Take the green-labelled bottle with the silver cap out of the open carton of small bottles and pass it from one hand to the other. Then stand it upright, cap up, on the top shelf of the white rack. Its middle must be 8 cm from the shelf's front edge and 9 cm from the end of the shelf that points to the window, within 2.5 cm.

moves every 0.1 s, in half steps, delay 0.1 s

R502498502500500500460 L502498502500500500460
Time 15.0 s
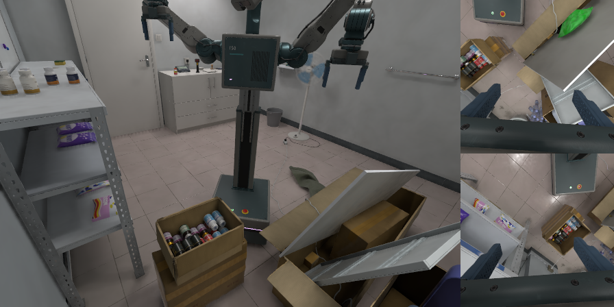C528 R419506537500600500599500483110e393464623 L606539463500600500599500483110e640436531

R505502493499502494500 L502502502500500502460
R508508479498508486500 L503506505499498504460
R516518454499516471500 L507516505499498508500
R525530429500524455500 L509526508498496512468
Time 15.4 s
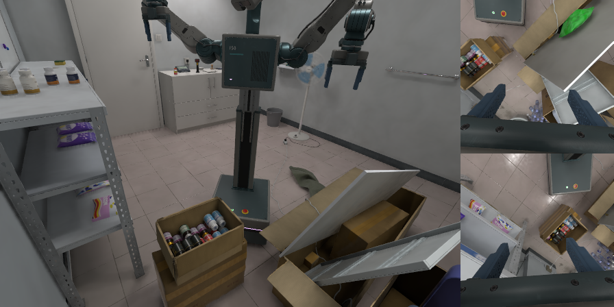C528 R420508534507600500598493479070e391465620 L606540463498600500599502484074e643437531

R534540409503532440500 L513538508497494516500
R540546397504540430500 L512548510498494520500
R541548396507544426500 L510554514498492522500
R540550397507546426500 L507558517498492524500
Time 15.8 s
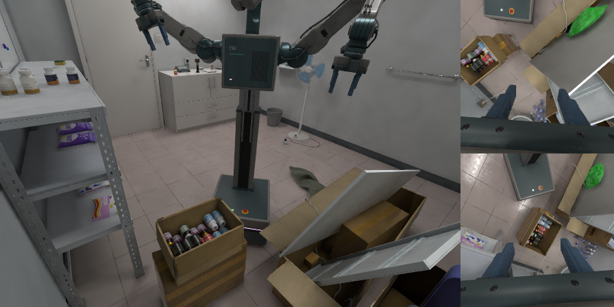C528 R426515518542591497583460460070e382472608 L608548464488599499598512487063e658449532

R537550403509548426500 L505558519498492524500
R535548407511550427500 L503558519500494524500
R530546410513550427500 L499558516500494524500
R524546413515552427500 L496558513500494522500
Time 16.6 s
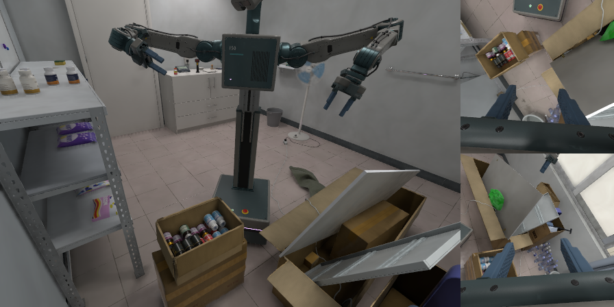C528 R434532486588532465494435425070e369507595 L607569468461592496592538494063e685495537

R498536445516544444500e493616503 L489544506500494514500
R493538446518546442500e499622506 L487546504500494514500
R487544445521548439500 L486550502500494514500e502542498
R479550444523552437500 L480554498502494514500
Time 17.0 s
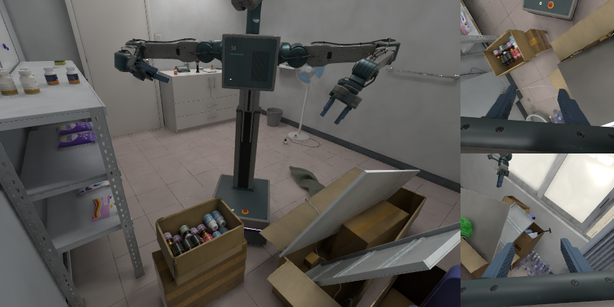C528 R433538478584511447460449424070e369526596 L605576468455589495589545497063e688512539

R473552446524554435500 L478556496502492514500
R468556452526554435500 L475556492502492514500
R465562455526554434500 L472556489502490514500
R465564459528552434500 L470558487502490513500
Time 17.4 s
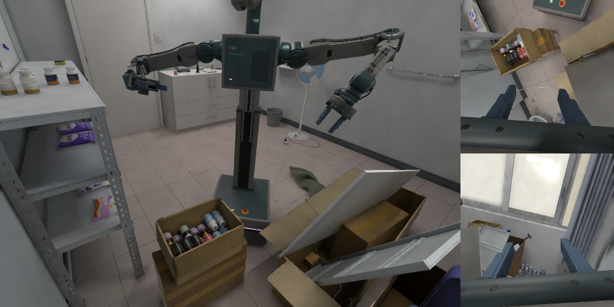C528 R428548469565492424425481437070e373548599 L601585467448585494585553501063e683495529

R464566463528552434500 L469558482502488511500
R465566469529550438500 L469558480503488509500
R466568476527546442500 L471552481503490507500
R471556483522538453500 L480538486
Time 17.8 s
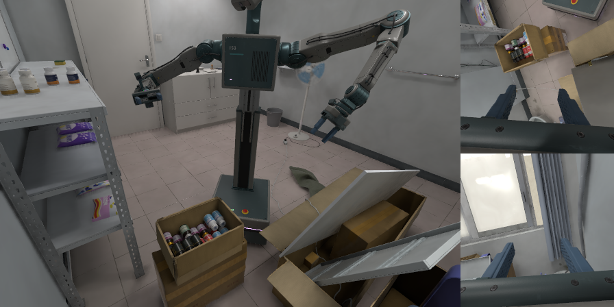C528 R422559463537487408410520461070e383569602 L595595464443582492582557507063e670482511

hold
R492512501506510487500 L498504500500498500500
hold
L501496504
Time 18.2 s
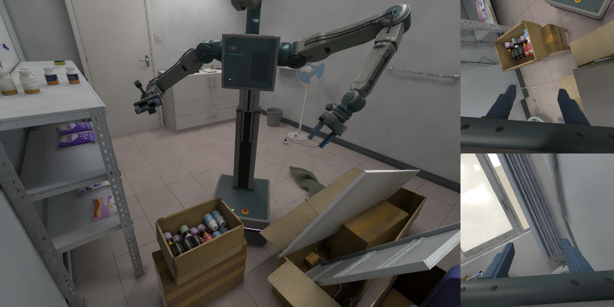C528 R420563462526489404410533472070e388576603 L594598463443582492581558509063e665481506

R499498504
hold
hold
hold
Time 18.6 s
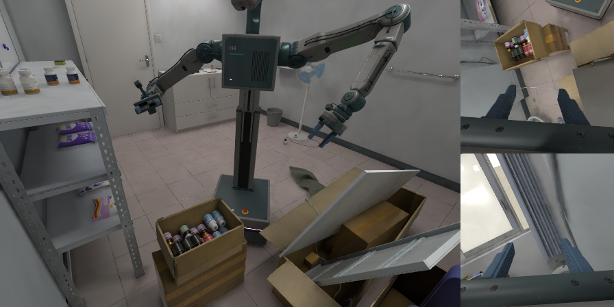C528 R420564462526489404410533472070e388576603 L594598463443582492581558509063e665481505

hold
R500502502501504496500 L503498505500498502500
R498514500501510492500 L507500507499496504500
R496528497505516485500 L512504512499494508500
R495540495506522477500 L515506517498494512500
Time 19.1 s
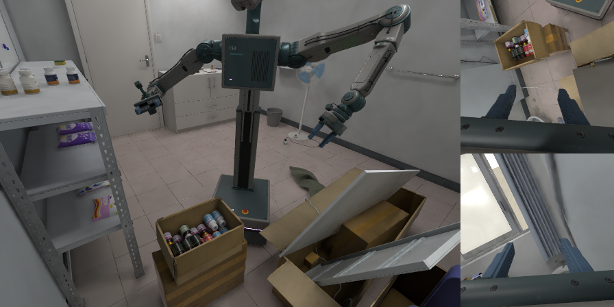C528 R420565461522488403410536475070e391581603 L594598463442581491580559510063e668483508

R493550493509528473500 L519508522497492516500
R491558492511532470500 L518508524497490518500
R492564490514534468500 L518508525497490520500
R490568490514534466500 L516510527497490520500
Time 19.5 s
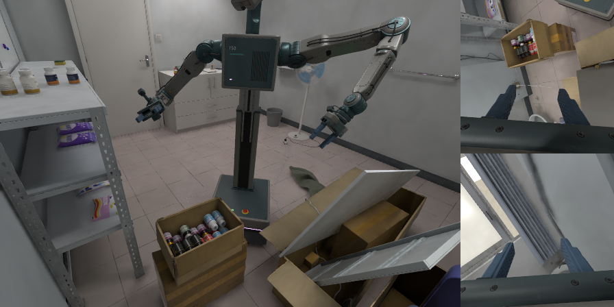C528 R419574459505491401414551491070e405595602 L597600466436575487574566513063e680496521

R492570490516532466500 L512512524497492520500
R492572490518532467500 L506516521497494518500e546656618
R494574491518532467500 L501518518499496516500e524614583
R494576491520532467500 L499520518500496514500e512572549
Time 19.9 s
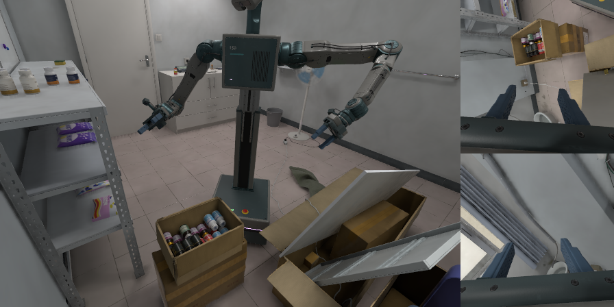C528 R417587457484503401427567514070e421607599 L599602470428567482565574515063e688520540

R497578491520532467500 L498522514500498512500e504582556
R497578491520532467500 L494526511498498510500e497630575
R503578494520530467500 L491532505499498508500e483670586
R507576495522530469500 L487538502501498506500e466674575
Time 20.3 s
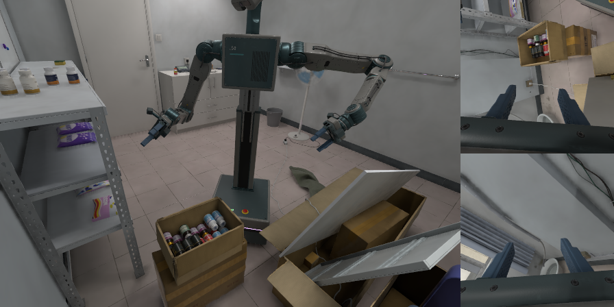C528 R417600455469519407446577534070e436615594 L598607471424562481560579515063e688538550

R509578495522530467500 L483544495
R509580494522530467500 L478546488504498503500
R511580494522530467500 L471550481504498501500
R515578495524530468500 L465552478507498497500
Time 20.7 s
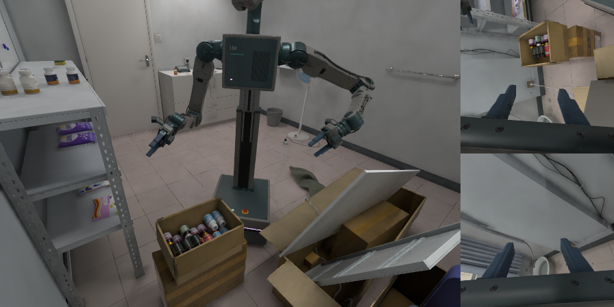C528 R418612454459534415464580549070e450619586 L596614470423561481558580517063e680565559

R519576497524530468500 L458554472509498495500
R523574496524530468500 L453556467511496494500
R525574496524530468500 L446556462513496494500
R527572495524530468500 L440556459516496493500
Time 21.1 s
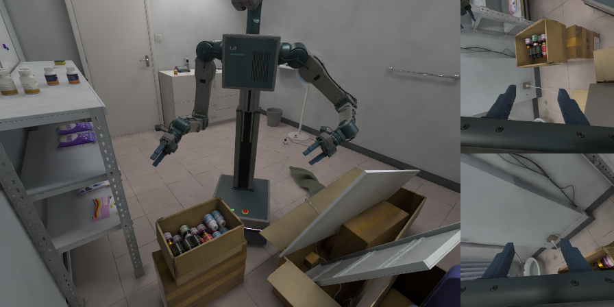C528 R422625453454553428488576564070e460621578 L590623465424563483559577522063e662590558

R531572495524530470500 L435552456516498491500
R533570496524530470500 L431548455518498491500
R535566496524532470500 L425542454518498491500
R537564496524532470500 L422538456520498489500
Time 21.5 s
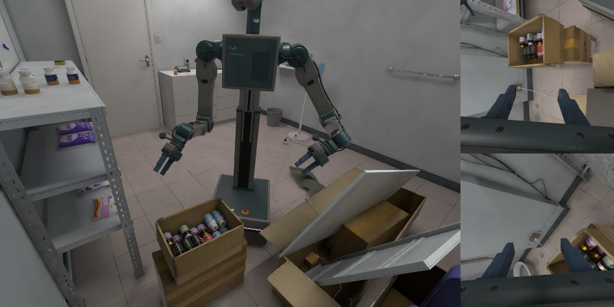C528 R427637452454569445513567573070e467620568 L579632458427567489562572530063e640606550

R540560495523532472500 L420532459520500489500
R541558495525532472500 L418528461520500489500
R543554495525532472500 L415524463521500487500
R541552495525532472500 L415520465521500487500
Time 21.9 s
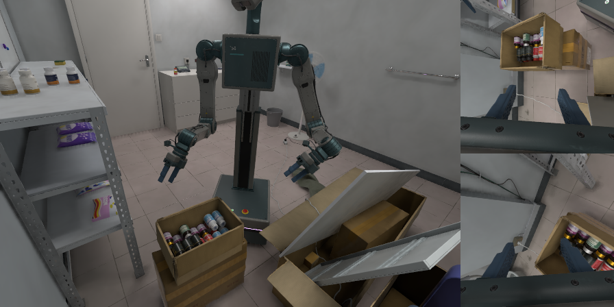C528 R433647451458583464537552577070e472618558 L566638451431572497566565538063e618614539

R541548495525532474500 L413518466521500487500
R541546495527534474500 L412514468521500487500
R541542495527534476500 L410512472521502485500
R539540497527534476500 L409510476519502483500
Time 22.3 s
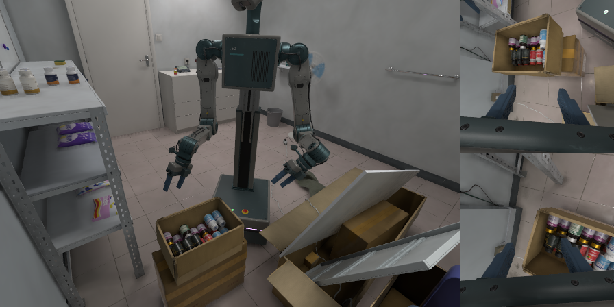C528 R440656450466593484558534574070e473615546 L552642445436577506570555545063e599615528

R537536498527534476500 L408508478517502483500
R535532498527534476500 L412506480517502483500
R533526500526532478500 L422504484515502482500
R528520501524530480500 L433504490513502484500
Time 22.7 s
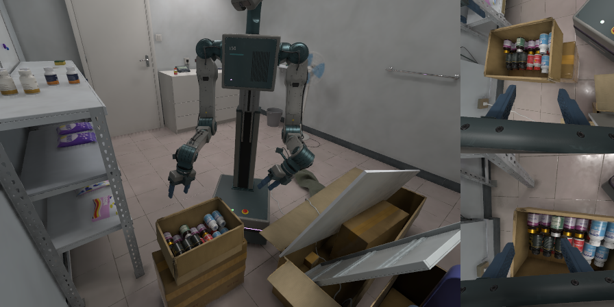C528 R446663449477597504575515565070e471610536 L537644441444581515576543549063e581612520

R522514504519524483500 L448502493508502487500
R516508503513518486500 L464502496506502491500
R509504504508512491500 L480500498
R506500503
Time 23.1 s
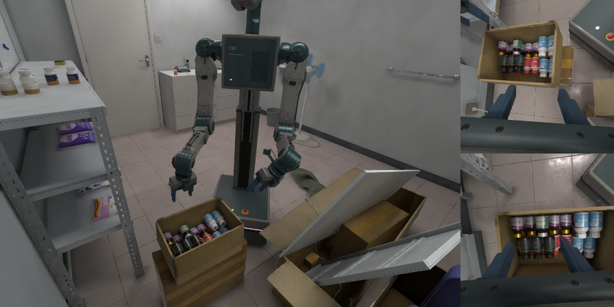C528 R450665449488598517583501555070e468607530 L529645439450584520579535551063e573609517

hold
R502496500500500500500
hold
hold
hold
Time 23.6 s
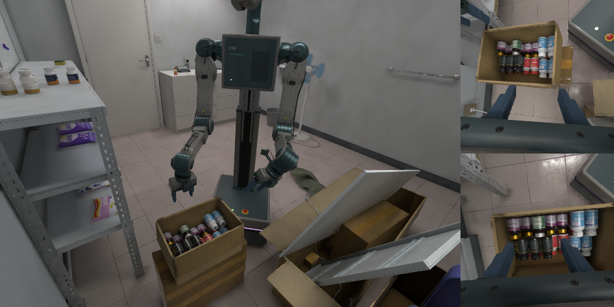C528 R450666449489598518584499554070e468606529 L528645439450584520579534551063e573609516

L500496502
R502496502 L502494502
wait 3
R500498502 L500498502
R500504502e498506498 L500506502e498506498
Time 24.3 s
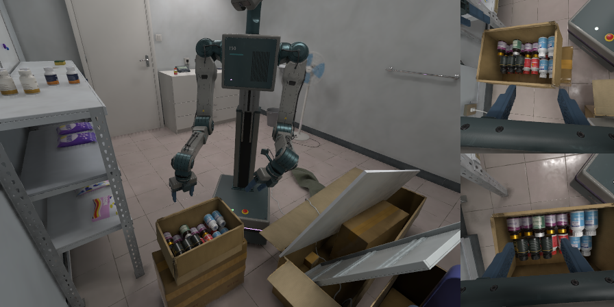C528 R450665449489598518584500554070e468606529 L528645439450584520579534551063e573609516

R500518502e498518498 L500520502e498520498
R500536502e498536498 L500536502e500536498
R500552502e499546496 L500552502e500548498
R500564500e499552496 L500562502e500554498
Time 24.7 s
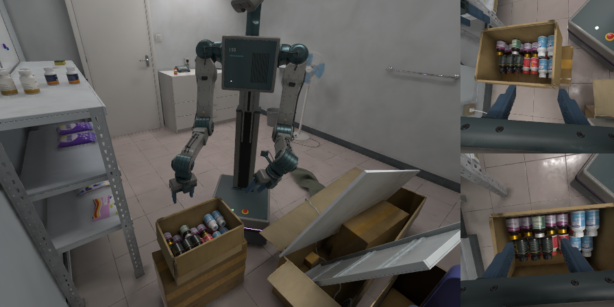C528 R450671450489598518584500554070e468611529 L528650439450584520579534551063e573614517

R500564500e499554496 L502564502e500556498
R500558502e499554496 L502558502e500556498
R500554502e498554498 L502554500e500554498
R502552502e500554498 L500552500e501554496
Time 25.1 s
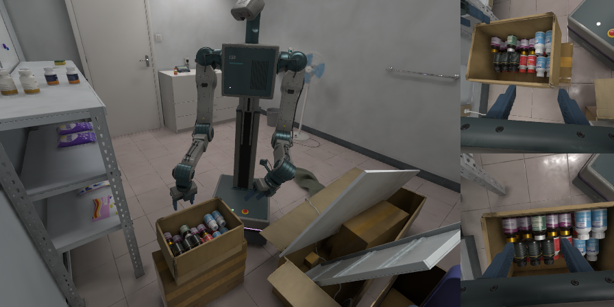C528 R450680449489598518584500554070e468620529 L528659439450584520579534551063e573623517

R502552502e500554498 L500552500e499554496
R502552502e500554498 L500552502e498554498
R500550502e498554498 L500550502e498554498
R500542502e500554498 L500542502e498554498
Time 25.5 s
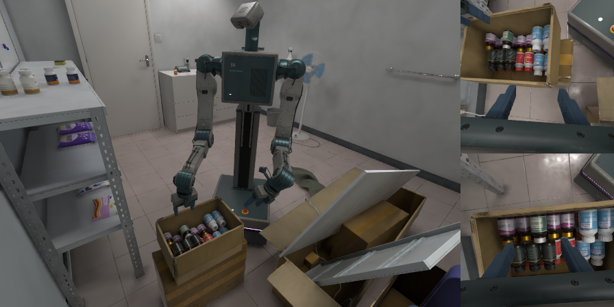C528 R450690450489598518584500554070e468630529 L528670439450584520579534551063e573633517

R500526500e500542498 L502528502e499540496
hold
hold
hold
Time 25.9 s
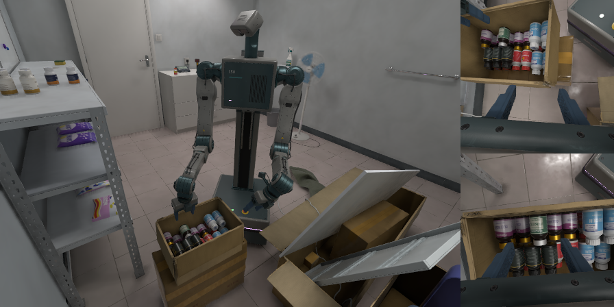C528 R450694449489598518584500554070e468635529 L528673439450584520579534551063e573638517

L500498502
hold
hold
R499512506
R496528511
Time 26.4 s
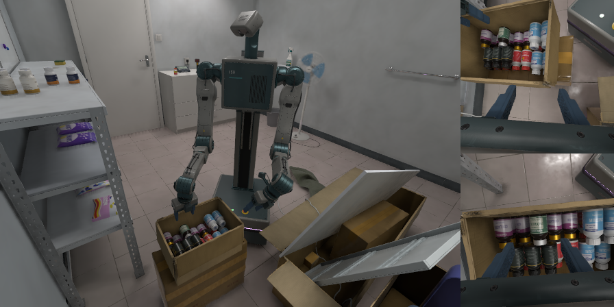C528 R450694449489598518584500554070e468635529 L528673439450584520579534551063e573638517

R494556521
R492580525
R489604528
R487616530
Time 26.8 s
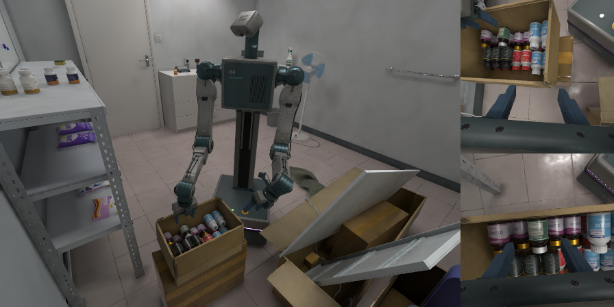C528 R449706453489598518584499554070e467636531 L528673439450584520579534551063e573638517

R487614528498500500500
R488602524
R491580519
R494558513
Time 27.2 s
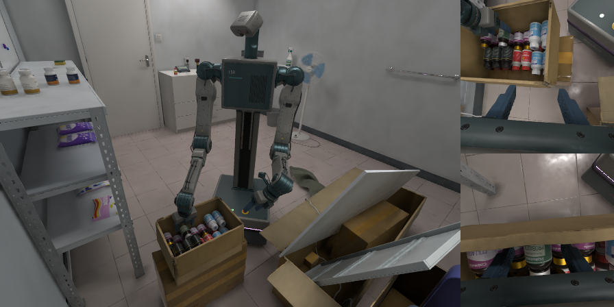C528 R447724457489598518584499554070e465635530 L528673439450584520579534551063e573638517

R497532508
R499514504
hold
hold
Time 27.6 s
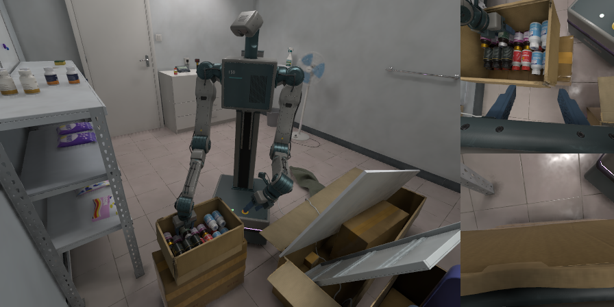C528 R446729458489598517584500554070e464634528 L528673439450584520579534551063e573638517

hold
R500498502500500500460
R500498502500500500460
R500498502500500500460
hold
R502496500500500500460
R502496500500500500460
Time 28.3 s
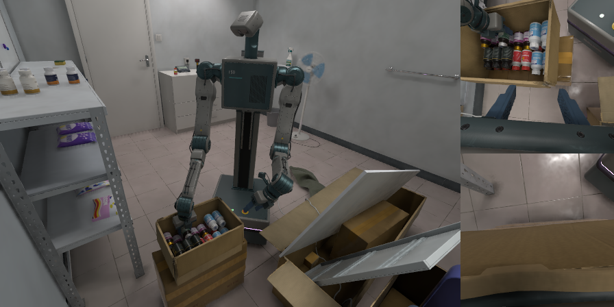C528 R446729458489598518584500554046e464634528 L528673439450584520579534551063e573638517

R502494500500500500490
R500480500500500500490
R502462500500500500490
R506436499
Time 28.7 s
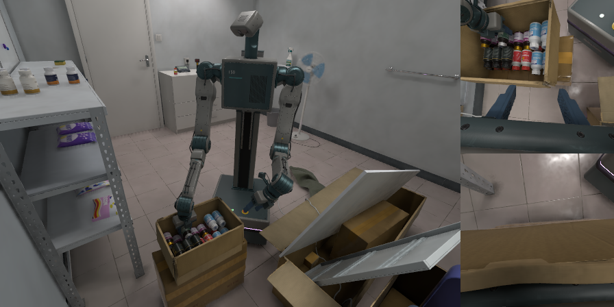C528 R446727457489598518584500554046e464635529 L528673439450584520579534551063e573638517

R517420497
R552426491503500496500
R592448488505500493500
R623472483508500491500
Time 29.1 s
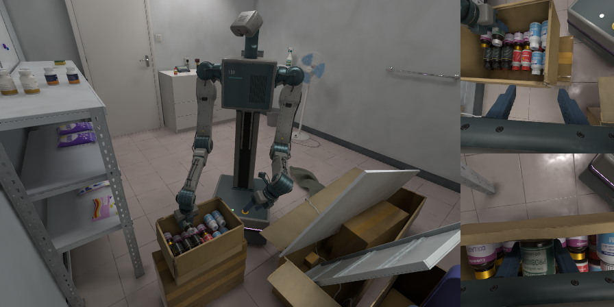C528 R453716456491598519584498554046e469637533 L528673439450584520579534551063e573638517

R639488482508500489500
R644498481508500487500
R637506484506500489500
R606524488
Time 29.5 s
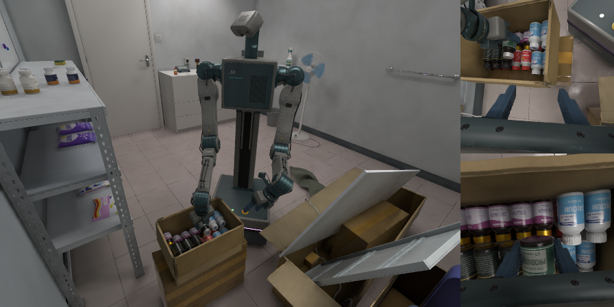C528 R476715453497597523584490553046e480632526 L528673439450584520579534551063e573638516

R570544496500500498500
R536556502498500502500
R516558503495500505500
R505552505495500505500
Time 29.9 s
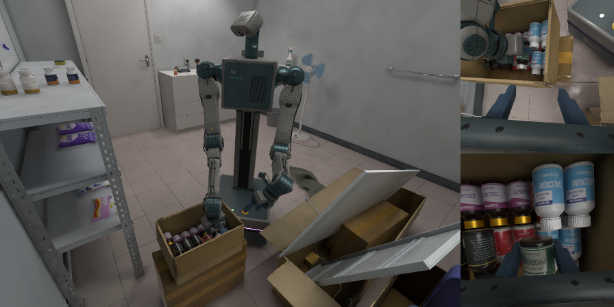C528 R485724452497597523584490553046e482627520 L528673439450584520579534551063e573638517

R501542504495500505500
R499528504
hold
hold
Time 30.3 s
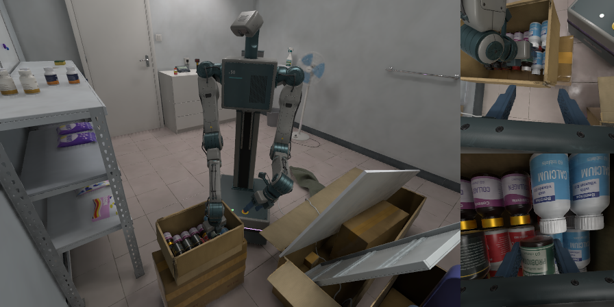C528 R485730452494598521584493553046e481623514 L528673439450584520579534551063e573638517

hold
hold
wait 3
R499494506
hold
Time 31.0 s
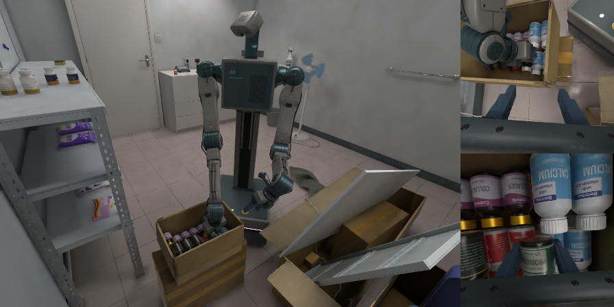C528 R485730452494598521584493553046e481623514 L528673439450584520579534551063e573638517

hold
hold
hold
R500496502500500500514
hold
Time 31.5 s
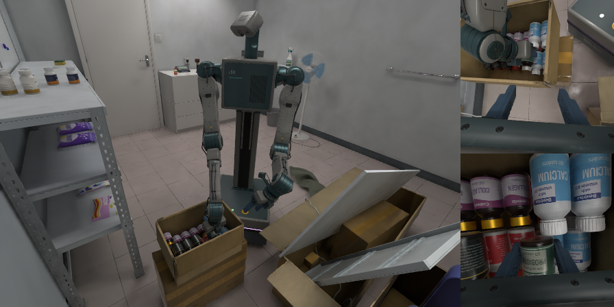C528 R485730453494598521584493553046e481624515 L528673439450584520579534551063e573638517

hold
hold
hold
hold
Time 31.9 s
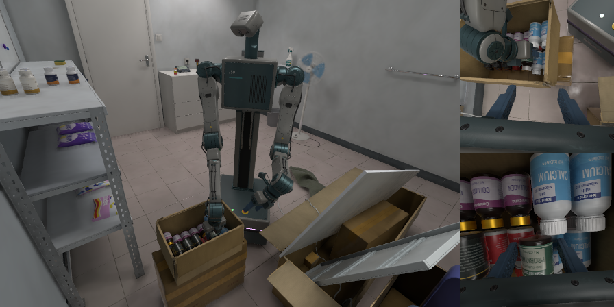C528 R485730453494598521584493553060e481624515 L528673439450584520579534551063e573638517

R500494502
R502484500500502498500
R502468498503504496500
R505440493506510491500
R508414487508512489500
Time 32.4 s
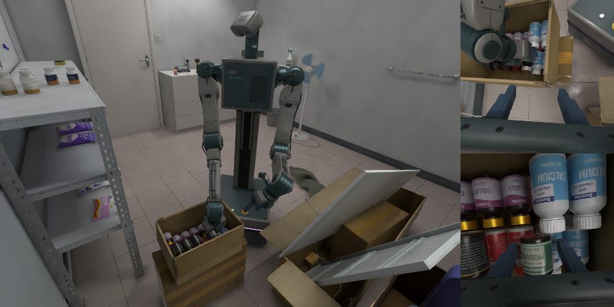C528 R485726452497597523585491551060e482626518 L528673439450584520579534551063e573638517

R506392479508514487500
R503376470506514487500
R498370465502514486500
R491368458498514487500
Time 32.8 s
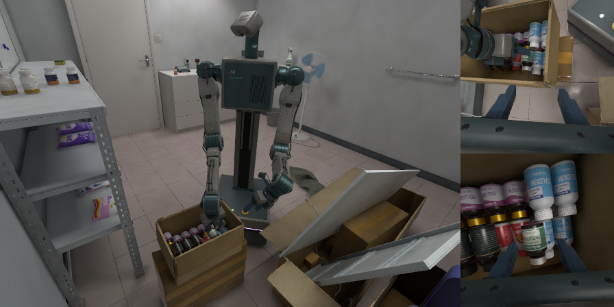C528 R486707447506596526588483544060e482628520 L528673439450584520579534551063e573638517

R484370454496514489500 L492502499
R476370449492514490500 L482506499502500498500
R473372445489512492500 L464512498507502497500
R469374444487512494500 L450518497511504496500
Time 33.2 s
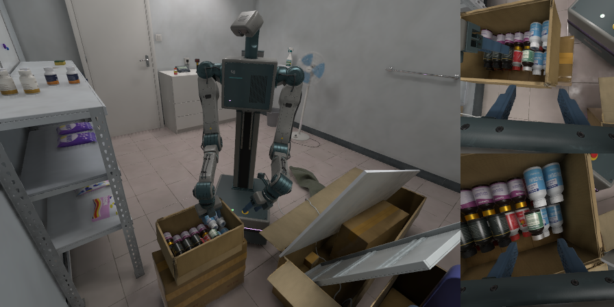C528 R482684438514597520590479537060e480627518 L525675439451584523580533551063e571637515

R466376441485512493500 L434524496514506492500
R464378441483512495500 L421530498516508491500
R462380440481512495500 L416536503516508489500
R460378440481512495500 L415540509514506488500
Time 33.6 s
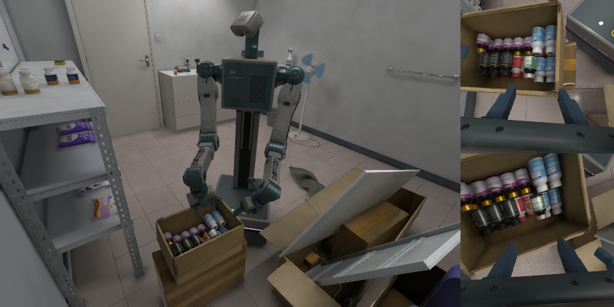C528 R477667429517598511592480533060e475623513 L514680438456584531583525550063e562631509

R459378442479510494500 L418548514510504488500
R459376442478510496500 L420554518508504487500
R459378444478510496500 L425560523506502489500
R459376446478510496500 L430566528502502490500
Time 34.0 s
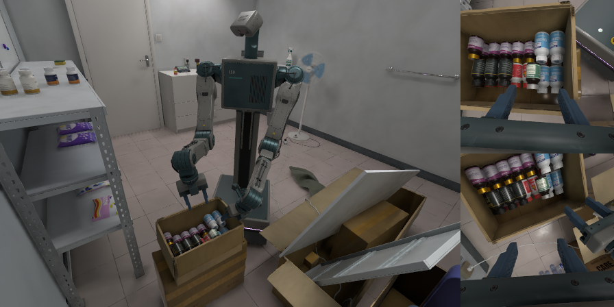C528 R470647419520598498593481530060e469617507 L500689441463585538585516550063e553623503

R458376448477510494500 L438572532499498492500
R458374450477510494500 L443574535497498493500
R460372452477510494500 L451578538493496495500
R459372454476510496500 L456578541492494497500
